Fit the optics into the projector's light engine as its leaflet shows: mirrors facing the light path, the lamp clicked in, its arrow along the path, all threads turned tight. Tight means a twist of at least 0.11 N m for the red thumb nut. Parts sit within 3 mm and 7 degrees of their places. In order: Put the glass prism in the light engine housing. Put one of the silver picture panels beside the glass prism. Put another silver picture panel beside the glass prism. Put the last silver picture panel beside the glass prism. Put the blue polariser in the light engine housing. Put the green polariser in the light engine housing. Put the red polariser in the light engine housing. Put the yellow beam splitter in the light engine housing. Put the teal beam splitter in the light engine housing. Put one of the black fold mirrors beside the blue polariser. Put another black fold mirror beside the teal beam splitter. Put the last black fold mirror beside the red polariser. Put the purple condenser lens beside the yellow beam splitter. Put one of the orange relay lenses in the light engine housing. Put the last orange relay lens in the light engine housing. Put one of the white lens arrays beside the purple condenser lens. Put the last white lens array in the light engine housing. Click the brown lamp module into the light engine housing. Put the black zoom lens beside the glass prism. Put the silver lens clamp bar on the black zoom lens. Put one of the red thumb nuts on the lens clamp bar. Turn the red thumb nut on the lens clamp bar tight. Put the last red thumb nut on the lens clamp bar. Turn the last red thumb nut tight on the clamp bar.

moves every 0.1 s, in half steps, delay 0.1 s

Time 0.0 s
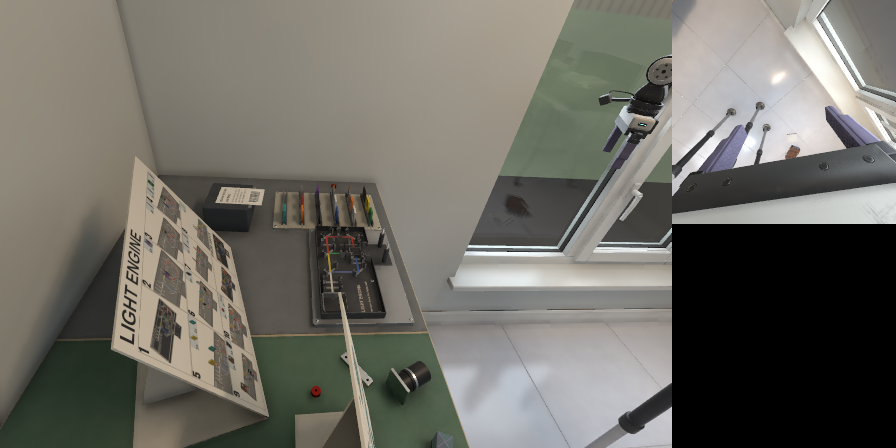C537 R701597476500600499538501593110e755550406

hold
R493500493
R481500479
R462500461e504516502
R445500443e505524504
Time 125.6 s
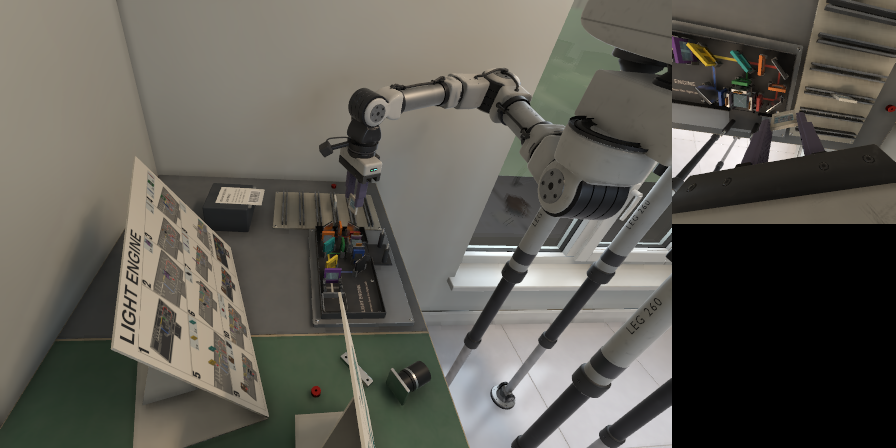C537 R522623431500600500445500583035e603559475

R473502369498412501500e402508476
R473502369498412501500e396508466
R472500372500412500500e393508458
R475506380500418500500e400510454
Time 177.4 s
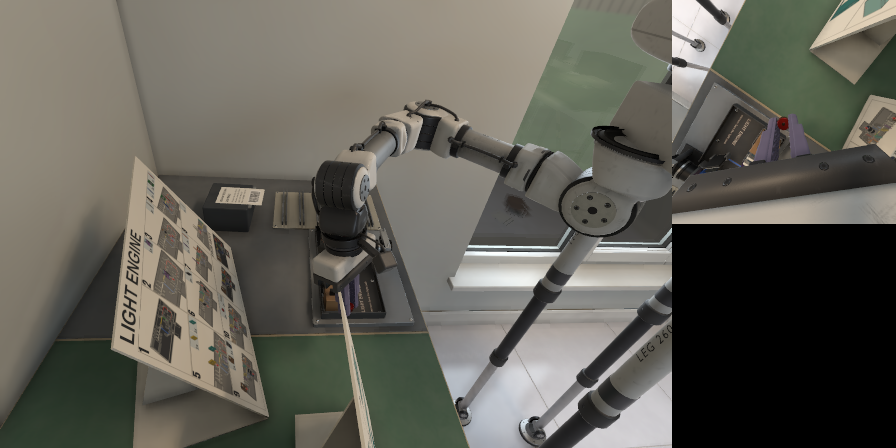C537 R520626356516598488445499416014e553572439

R561504635502450499500e600504585
R563506634502450499500e604508577
R561502635502450499500e609506567
R559502632502450499500e618474561
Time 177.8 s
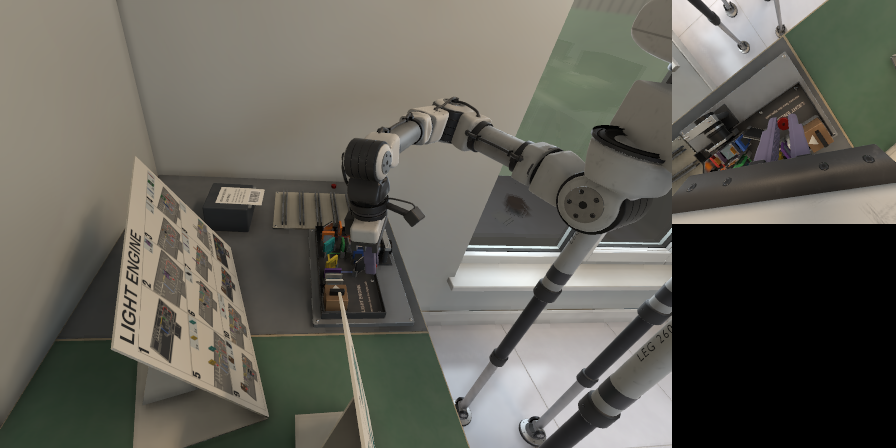C537 R532626383519598494477499403014e573574456

R557504625501452497500e613462547
R547508603501462497500e598476536
R532520570502476499500
R517524537502486499500
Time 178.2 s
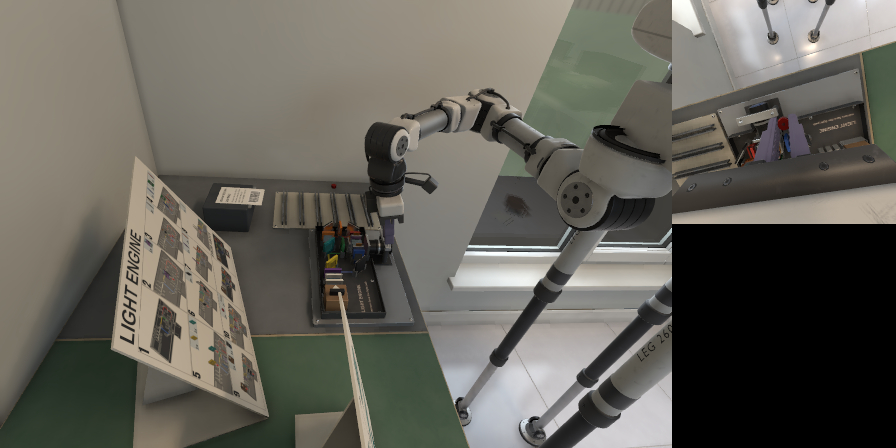C537 R543627406520598500507499400014e596569466

hold
R499504503
hold
hold
hold
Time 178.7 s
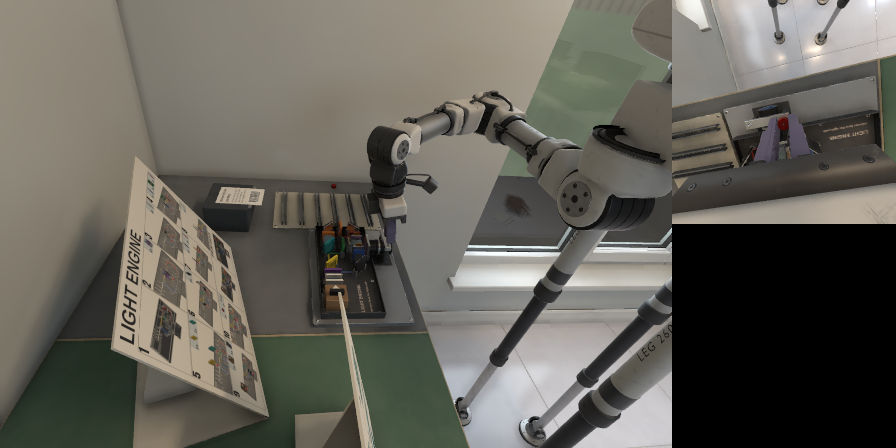C537 R544630409521598502511500401014e600571467

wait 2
R500510500
R500518500
R500520500
R500514500
R500512500
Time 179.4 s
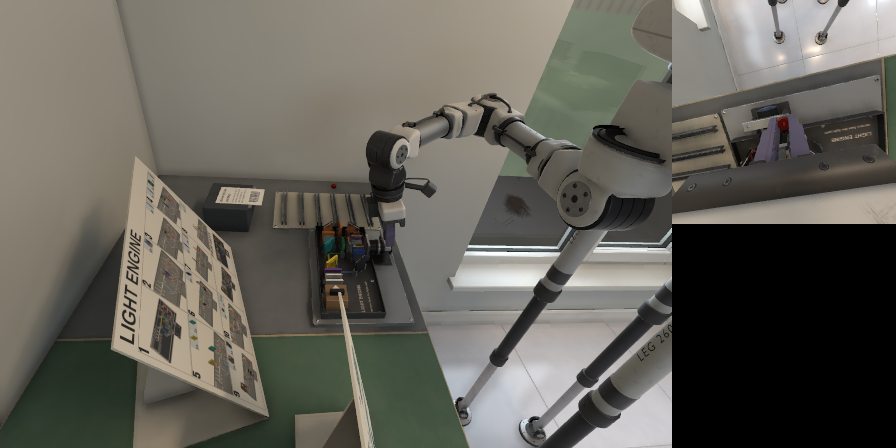C537 R544633409521598502511500401014e599572468

R500510500
R500508500
hold
hold
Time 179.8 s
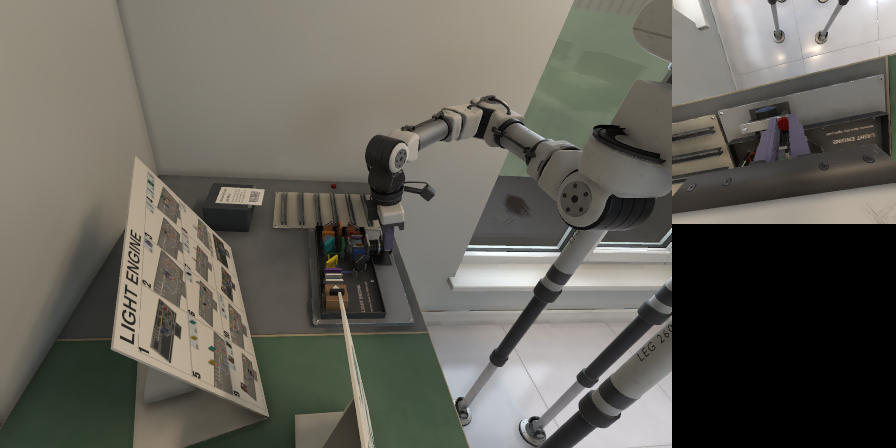C537 R544634409521598502511499401014e599573468

R502504499500500500511
hold
hold
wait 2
R500500500
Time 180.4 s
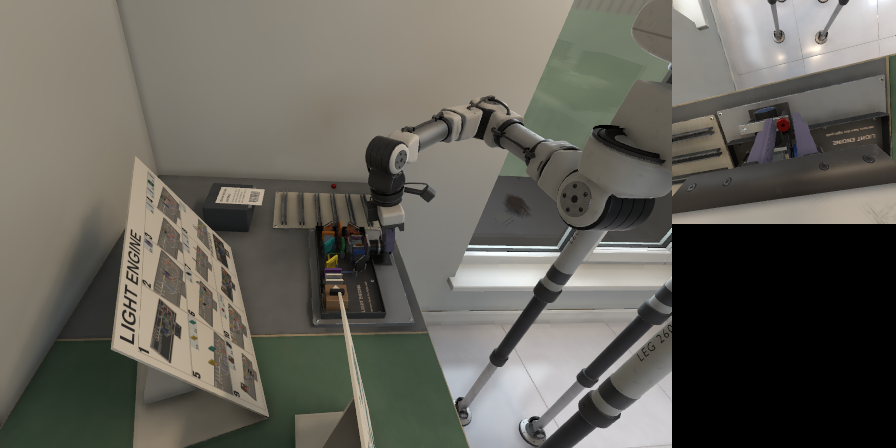C537 R544635409521598502511499401025e599574468

R500498500498500508500
R498498501497500521500
R500498500497500528500
R500498500497500528500e554504509
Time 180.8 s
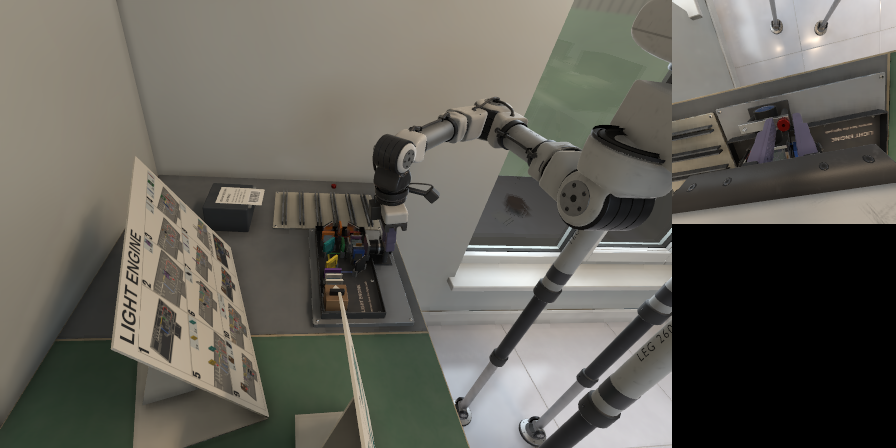C537 R544635409511599501511499401025e603575468

R500498500499500520500
R500498500499500510500
hold
hold
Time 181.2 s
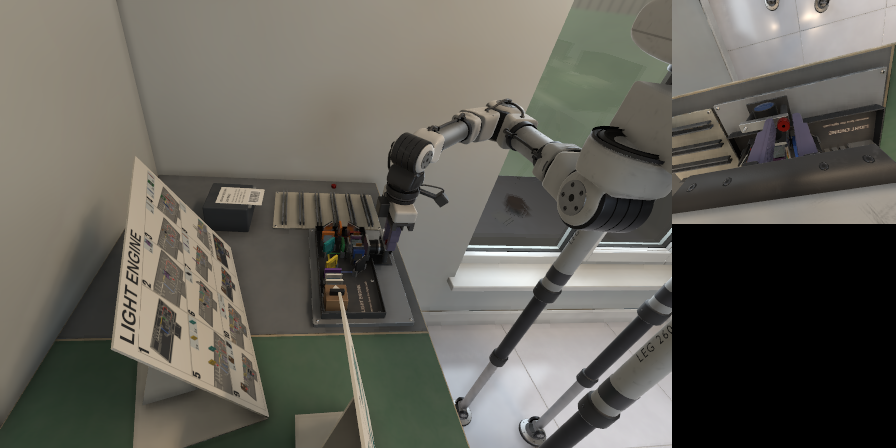C537 R544634409499600500511500401025e611575470

hold
R500502500500500500475
hold
R500500500
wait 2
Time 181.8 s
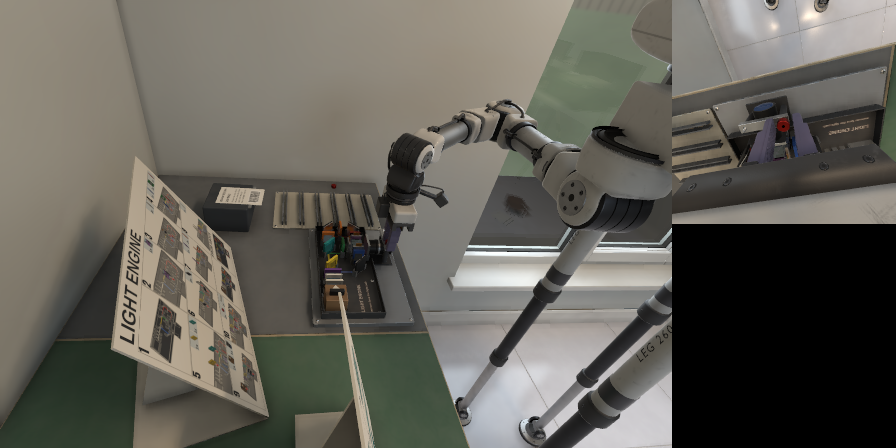C537 R544634409499600500511500401021e611575470

hold
R500500500500514500500
R500500500500540500500
R500500500499572498500
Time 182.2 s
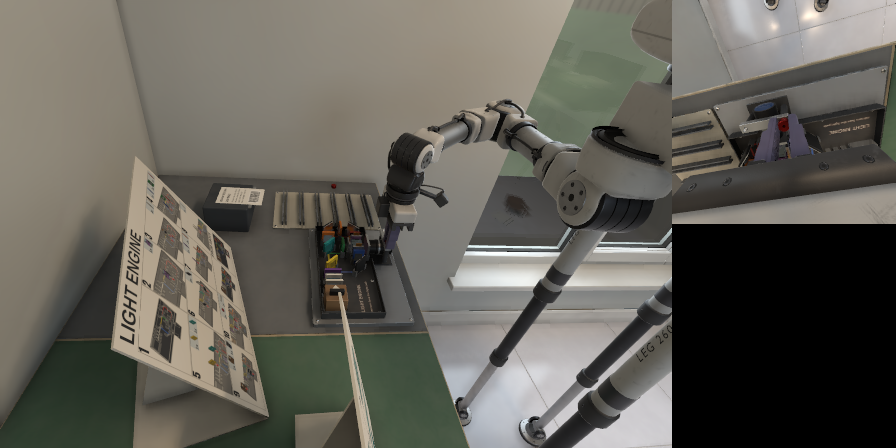C537 R544634409499600500508500400014e611575470

R500500500497596499500
R500500500498608501500e502502499
R500500500500614500500
R500500500500616500500
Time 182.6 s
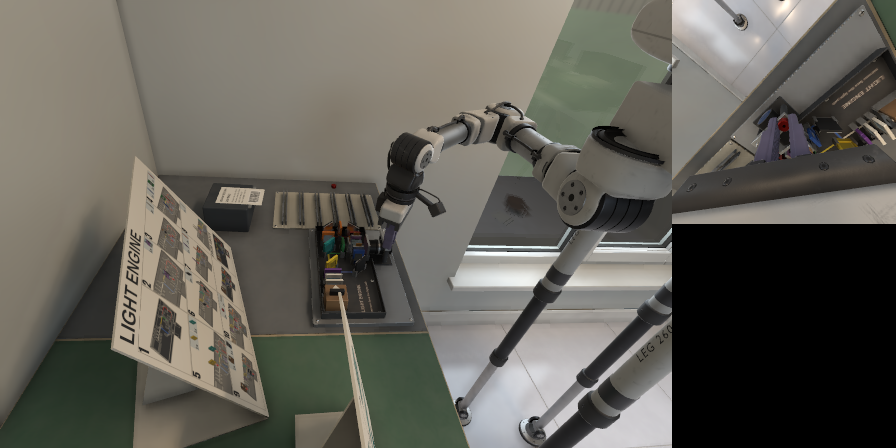C537 R544634409500600499449499414014e611577470

R500500500500616500500e500502500
R500500500500614500500
R500500500500614500500e501496502
R500500500500614500500
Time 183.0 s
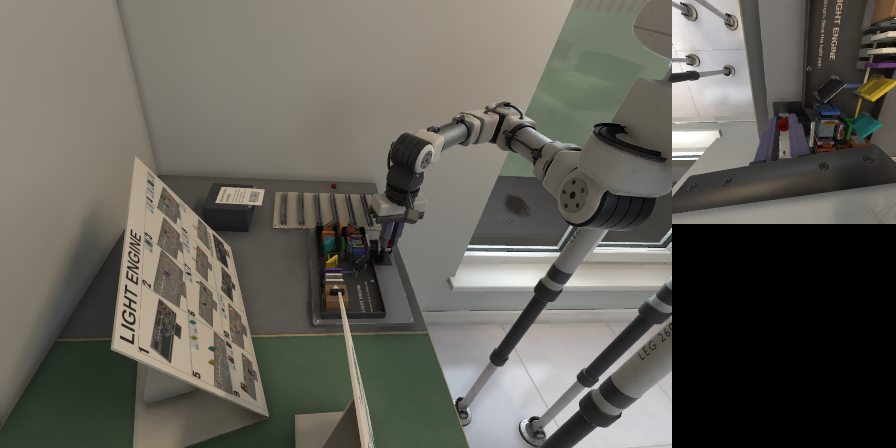C537 R544634409500600499402499479014e611577470

R502500499500614500500
R502500499500614500500e500506500
R502500499500616500500
R502500499498616501500e502502499
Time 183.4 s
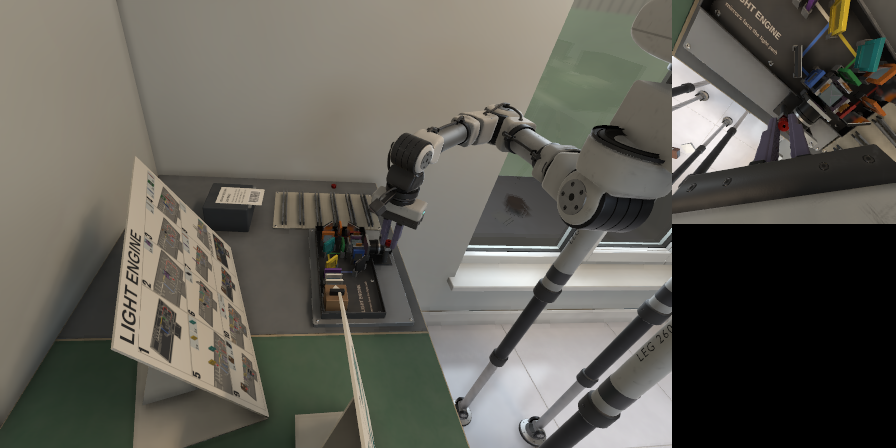C537 R544634409500600500418500557014e611578470

R502500499498614501500
R502500499497614499500e503500501
R502500499499614498500
R502500499499616498500
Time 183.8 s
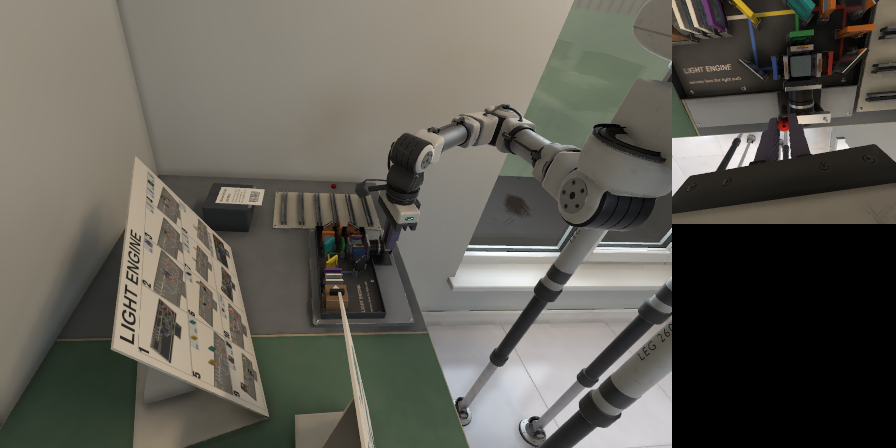C537 R544634409499600500485500599014e611578470

R502500499500616500500
R502500499500614500500e500502500
R502500499498614501500
R502500499498614501500e502504499
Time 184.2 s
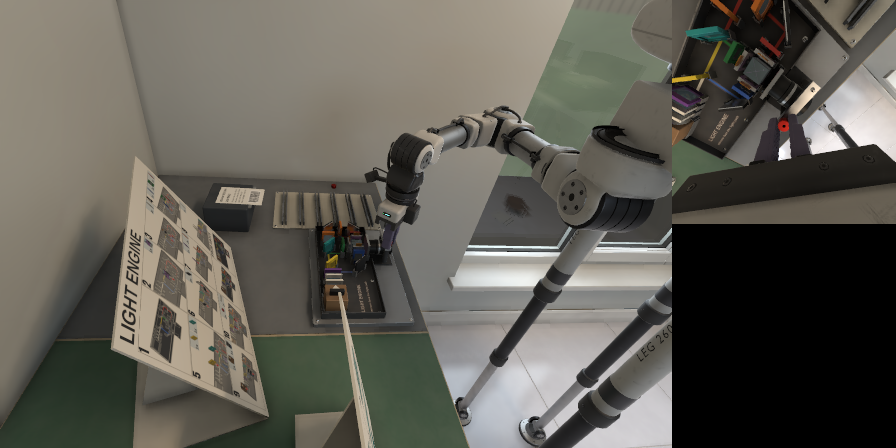C537 R544634409500600500562500578014e611579470

R502500499497614499500
R502500499497614499500e503504501
R502500499500616500500
R502500499500602500500
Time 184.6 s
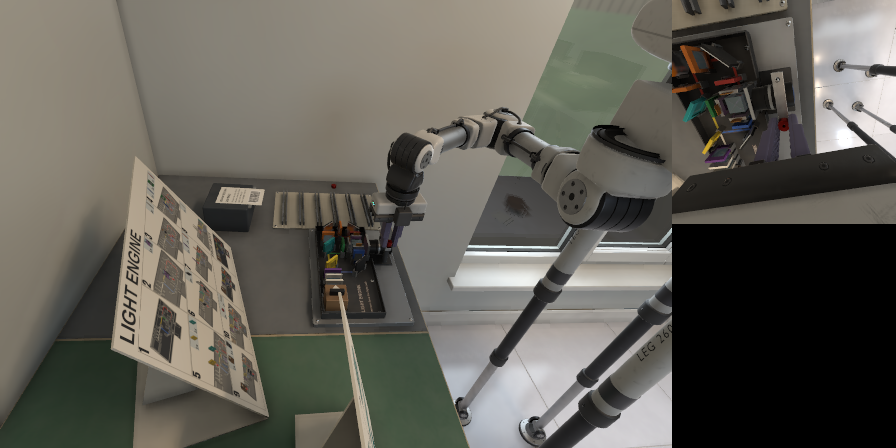C537 R544634409500600499600500509014e611580470

R502500499500578500500
R502500499500548500500
R502500499500522500500
hold
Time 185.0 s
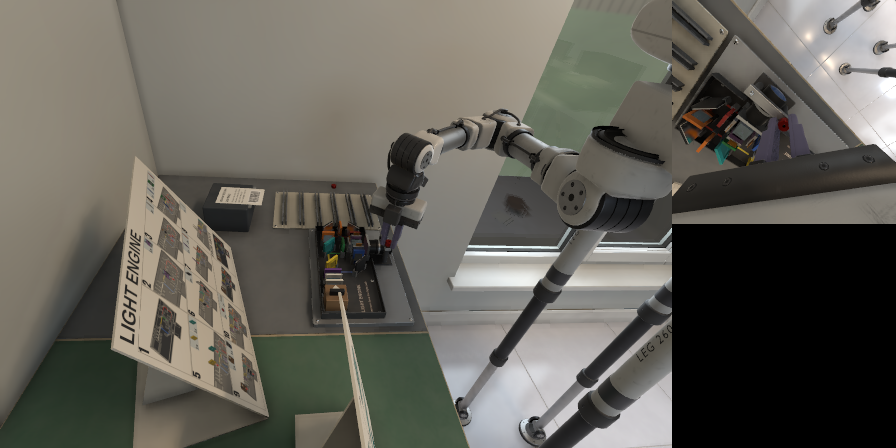C537 R544634409500600500588500453014e611581469

hold
R502500499500498500510
hold
hold
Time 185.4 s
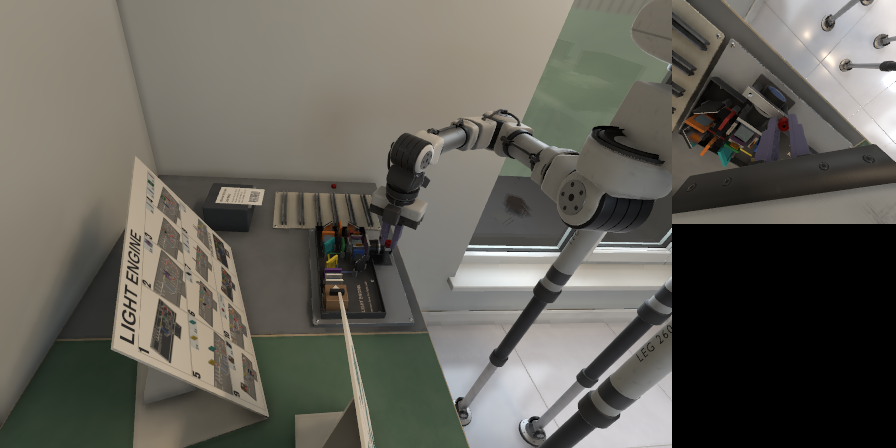C537 R544634409500600500587500451014e611582469

hold
R498500501500496500500
R498500501500472500500e500494500
R500500500500442500500
